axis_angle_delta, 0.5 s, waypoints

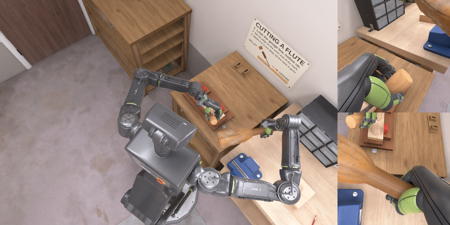R 432 -331 1073, -38 -18 -91, 65 64 -40, 0, tips 14 48 120, 21 44 123, 5 43 121, -13 47 122, -27 47 108. L 408 -60 978, -37 -32 -87, -60 80 -4, 32, tips 15 -23 124, 21 -71 125, 4 -69 125, -12 -65 121, -28 -67 109. Base. Camera -173 -203 2278, 33 26 -91, 59 -81 -2

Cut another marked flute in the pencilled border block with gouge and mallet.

right position: -0.1 -0.1 0.2; rotation: 0.84 0.55 -0.04 1.5; thumb: 1.1 3.4 -2.2; index: -0.4 -3.1 -2.1; middle: 0.1 -0.7 -0.4; little: 0.0 -0.1 0.0
left position: -0.3 -0.2 0.1; rotation: -0.03 -0.59 -0.81 0.1; gripper: 1.7; thumb: 0.4 -3.7 -1.4; index: -0.1 2.1 -0.7; middle: 0.0 0.9 -0.2; ring: 0.0 0.4 -0.1; little: 0.0 -0.1 0.0
